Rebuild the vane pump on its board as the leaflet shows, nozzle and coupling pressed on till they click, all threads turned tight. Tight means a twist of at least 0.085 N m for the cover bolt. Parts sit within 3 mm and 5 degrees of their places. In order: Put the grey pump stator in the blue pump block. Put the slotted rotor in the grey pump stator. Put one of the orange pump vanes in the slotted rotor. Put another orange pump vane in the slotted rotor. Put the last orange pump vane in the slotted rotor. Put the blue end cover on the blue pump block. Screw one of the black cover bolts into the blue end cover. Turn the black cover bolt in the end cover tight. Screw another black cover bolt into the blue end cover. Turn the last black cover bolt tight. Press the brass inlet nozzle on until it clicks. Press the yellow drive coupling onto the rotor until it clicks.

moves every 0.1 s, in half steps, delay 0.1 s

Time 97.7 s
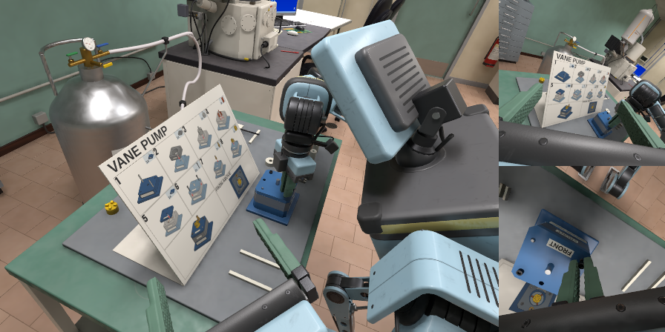C539 R534624380500600499535499406008e559582452 L495566293460516590585468543110e544628230

R500510500
R500506500
hold
hold
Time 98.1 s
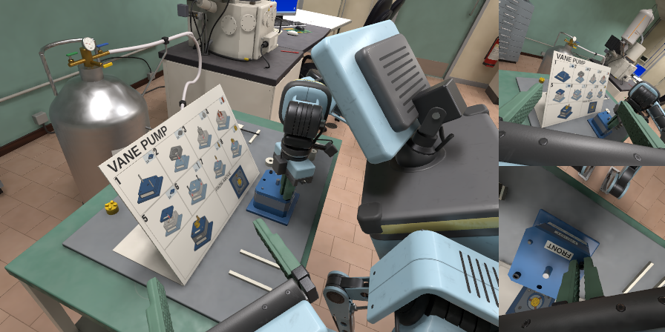C539 R534626380500600499535499406008e559583452 L495566293460515590585468543110e544628230

R500500500500546500500e507482502
R500500500500594500500
R500502503499610498500
R500502503499610498500
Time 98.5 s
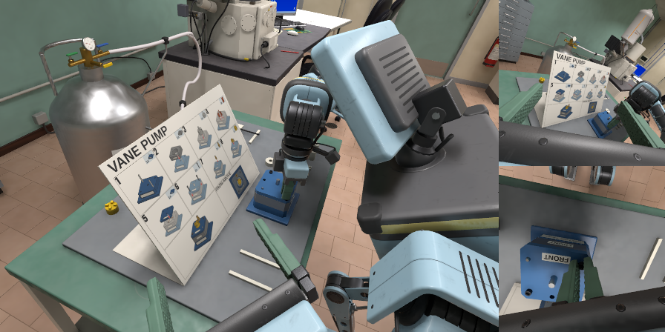C539 R534626380500600499491499400008e560580453 L495566293460515590585468543110e544628230

R500502503500612500500e513468499
R500502503500612500500
R500502503499612498500
R501502504499612498500e516466497
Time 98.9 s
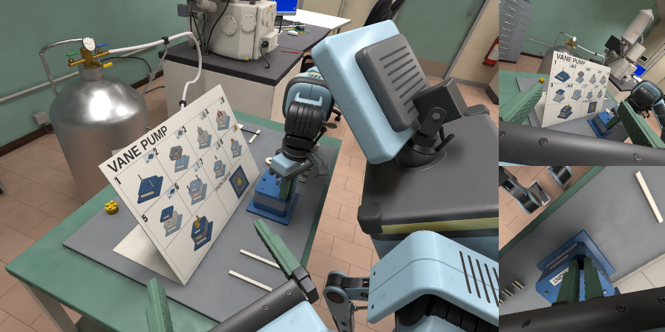C539 R534626380499600498419498441008e562574453 L495566293460515590585468543110e544628230

R501502504500612500500
R503502503502612499500
R503502503502610499500e515464490
R504502505502610499500
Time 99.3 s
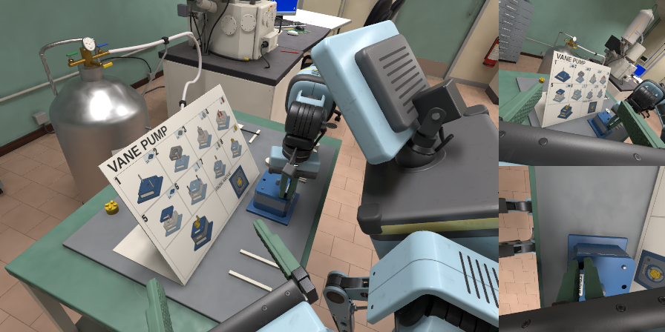C539 R534626380498600499402498521008e566567451 L495566293460515590585468543110e544628230

R504502505500612497500
R505502503500612497500e520462483
R505504503500612497500
R505504503500610497500
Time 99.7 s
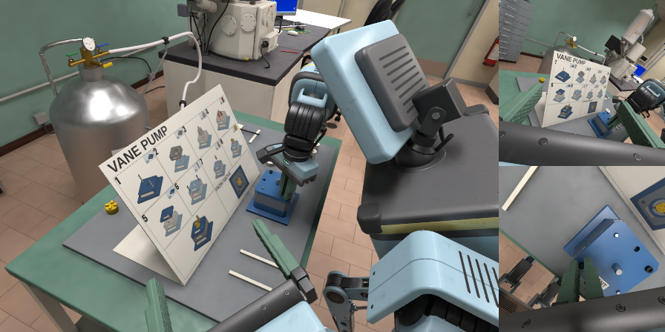C539 R534626380498600500451499587008e569559448 L495567293460516590585468543110e544628230

R505504503500610497500e521462476
R504504502500610497500
R506504500500612497500
R506504500500612497500e511480482
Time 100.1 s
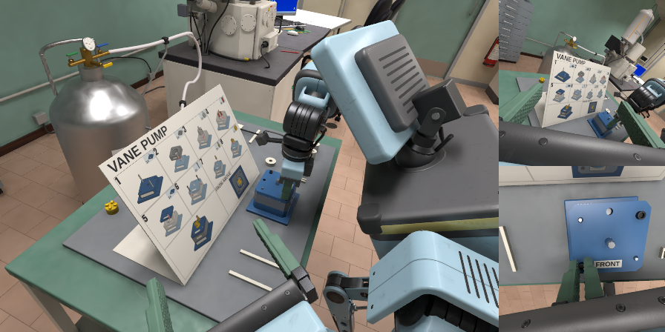C539 R534626380498600500532500595008e574551443 L495566293460515590585468543110e544628230

R506504500500610497500e502494493
R504504499500610497500e497500497
R504504499500612497500e497502500
R504504499499604498500e498502501
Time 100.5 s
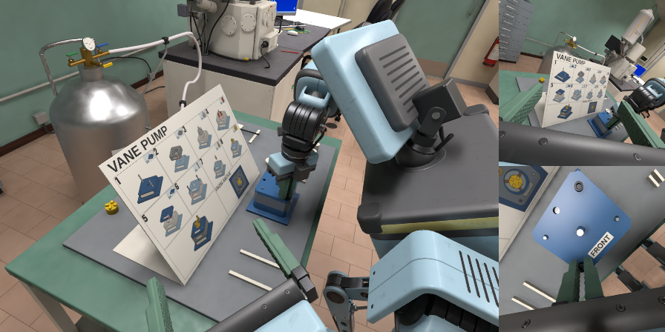C539 R534626380499600501592501539008e576548441 L495566293460515590585468543110e544628230

R503504500499564498500
hold
hold
R503504500500500497500
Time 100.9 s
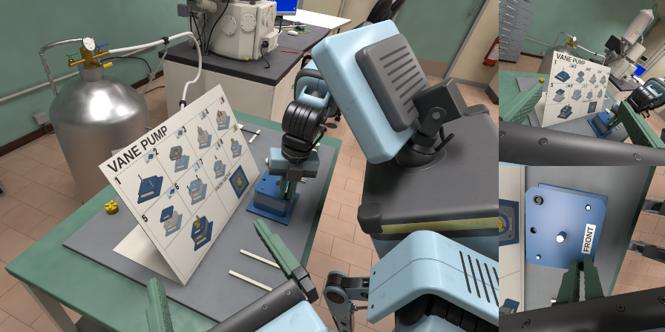C539 R534626380499600500600501500008e576548441 L495566293460515590585468543110e544628230

hold
R500500500500500500500
hold
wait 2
R503502500500452500510e471544531
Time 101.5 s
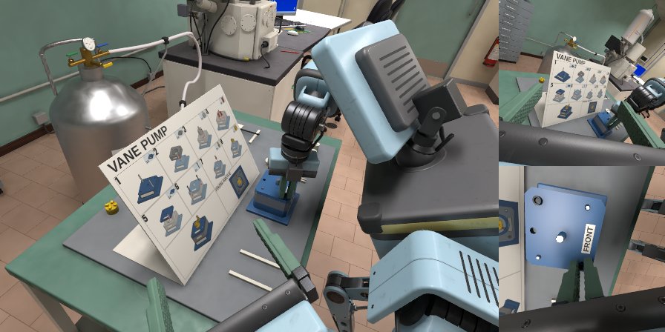C539 R534626380500600500600500500008e576548441 L495566293460515590585468543110e544628230

R503502500500408500508
R501502502500392500500
R502500499500388500500
R500500497500388500500
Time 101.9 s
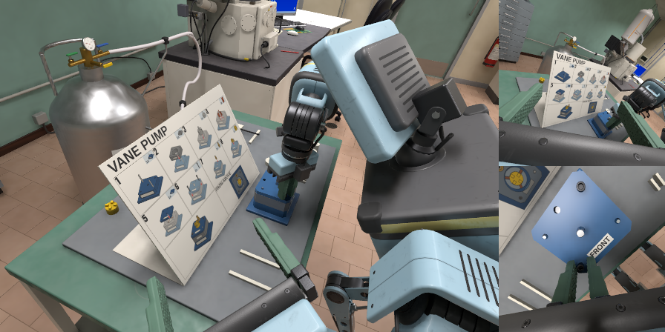C539 R534626380500600500580500561016e570557447 L495566293460516590585468543110e544628230

R500500500498388501500
R498500501498390501500
R500500500500390500500
R500500500501388502500e487530506
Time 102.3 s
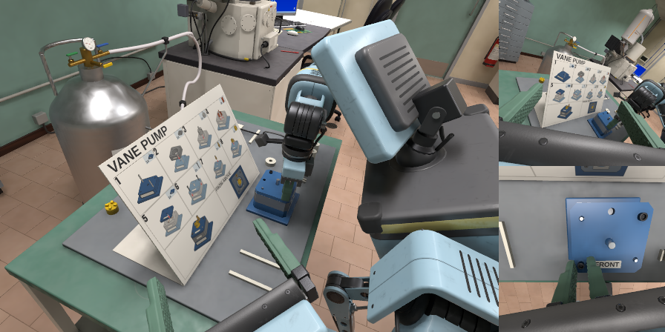C539 R534626380499600499507501600016e566566451 L495566293460516590585468543110e544628230

R500500500501388502500
R500500500500388500500
R500500500500388500500e487530503
R500500500501388502500
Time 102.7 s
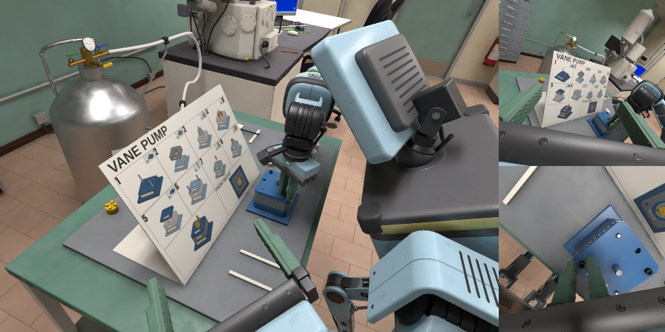C539 R534626380499600499430500571016e563573452 L495566293460515590585468543110e544628230

R500500500501388502500
R500500500500388500500e490526501
R500500500500388500500
R500500500501388502500
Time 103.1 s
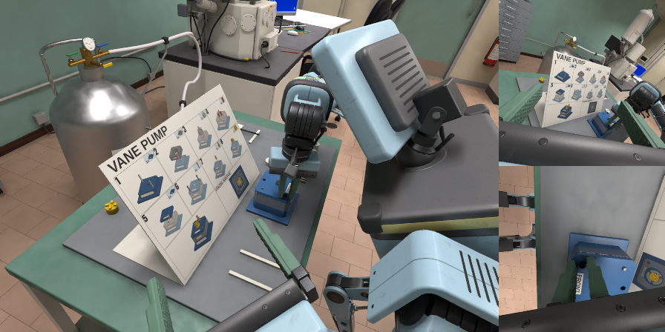C539 R534626380499600499400499494016e560579453 L495566293460515590585468543110e544628230

R500500500501388502500
R500500500501388502500e493520498
R500500500501388502500
R500500500501388502500
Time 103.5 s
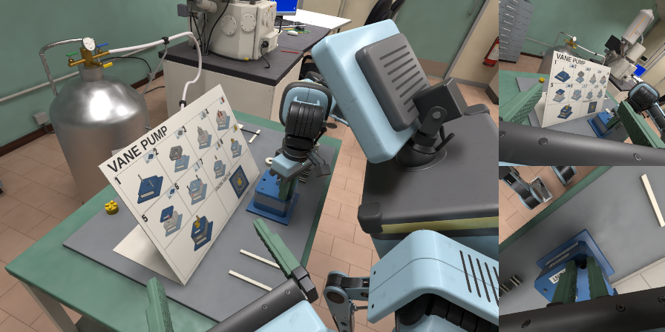C539 R534626380499600499438499421016e558585453 L495566293460515590585468543110e544628230

R500500500503388500500
R500500500503388500500e495516497
R499500498500390500500
R500500500500388500500
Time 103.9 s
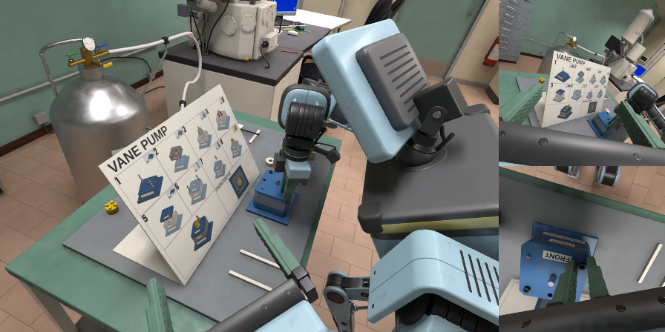C539 R534626380499600500518500402016e557589452 L495566293460515590585468543110e544628230

R500500500501394502500
R500500500501430502500
hold
R500500500500496500500
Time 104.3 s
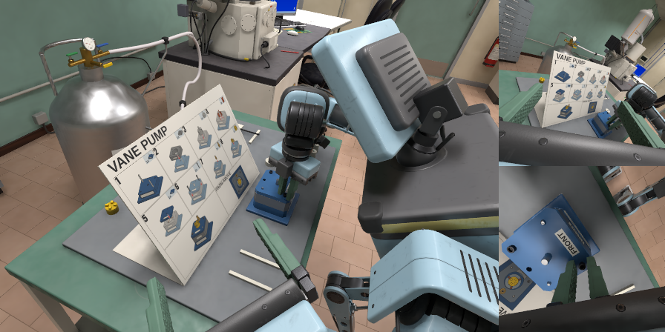C539 R534626380499600499572500431016e556594451 L495566293460516590585468543110e544628230

hold
R500500500500506500484e503490503
R500500500500542500500e505474506
R500500500500586500500
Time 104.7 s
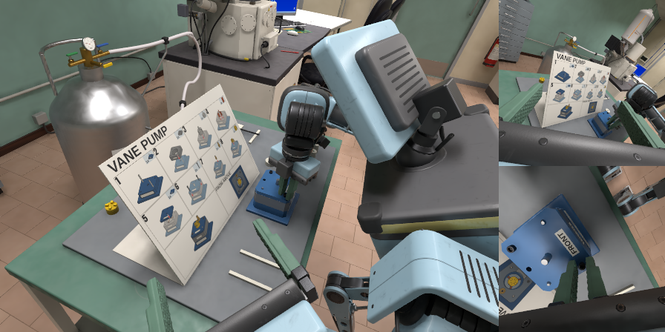C539 R534626380499600499569500427009e556593451 L495567293460516590585468543110e544628230

R500498500499608498500e508470503
R500498500499610498500
R500498500499610498500
R498498501499610498500
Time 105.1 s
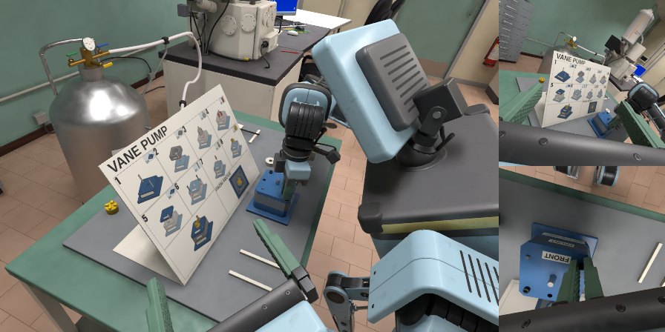C539 R534626380499600500497500400008e558587452 L495566293460516590585468543110e544628230

R498498501500612500500
R500498503500612500500e510472502
R500498503500610500500
R500498503500612500500
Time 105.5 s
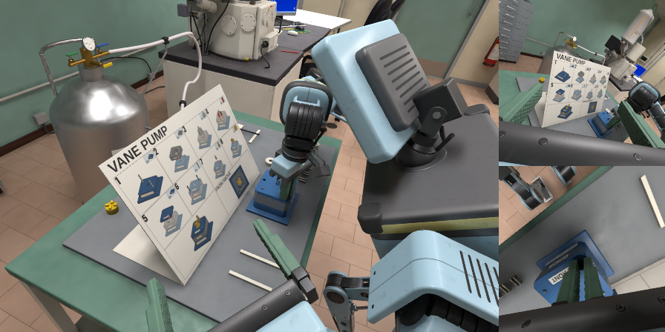C539 R534626380499600499423499436008e559582452 L495567293460515590585468543110e544628230

R500500503500612500500e513470502
R501500504499610498500
R503500503499610498500
R503500503502612499500
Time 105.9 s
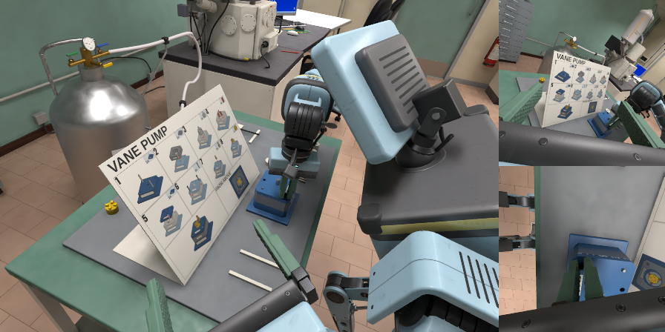C539 R534626380499600499401499515008e561576452 L495566293460515590585468543110e544628230

R503500503502612499500e513464494
R503500503500610497500
R503500503500610497500
R504500502500612497500e517464493
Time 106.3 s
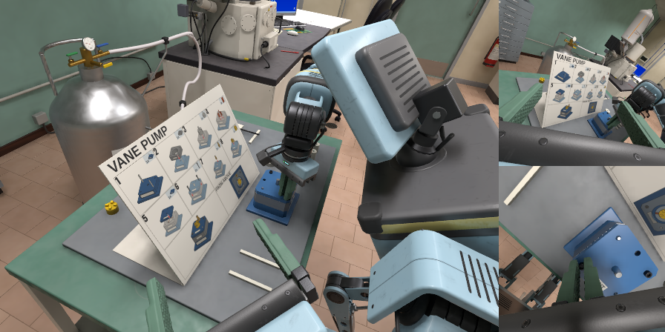C539 R534626380499600499445500584008e564570451 L495566293460515590585468543110e544628230

R504500502499612498500
R504500502499610498500
R504500502500610497500
R506500500500610497500e520462483
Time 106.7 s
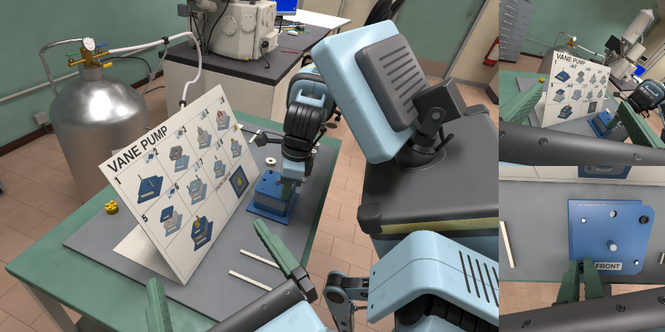C539 R534626380498600499526501597008e568562450 L495566293460516590585468543110e544628230

R506500500500610497500
R506500500500610497500
R504500499499610498500
R504500499499606498500
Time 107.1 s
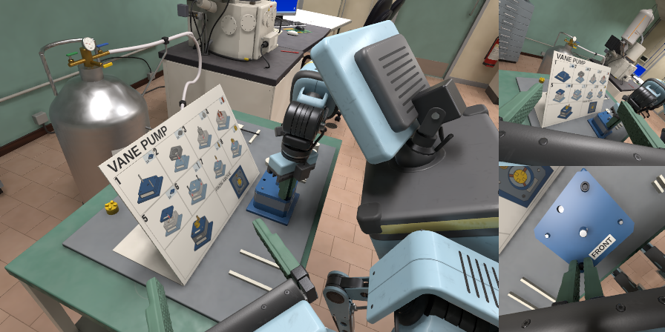C539 R534626380499600499589501545008e572554446 L495566293460516590585468543110e544628230

R503500500499570498500
hold
hold
hold
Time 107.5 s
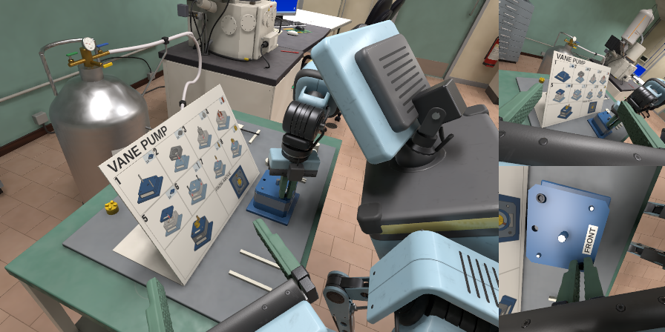C539 R534626380499600499600501505008e575550443 L495566293460515590585468543110e544628230

R504500499502452499510e468550531
R503500497502406499508e438606554
R498500501500390500500e446604545
R497500503500388500500
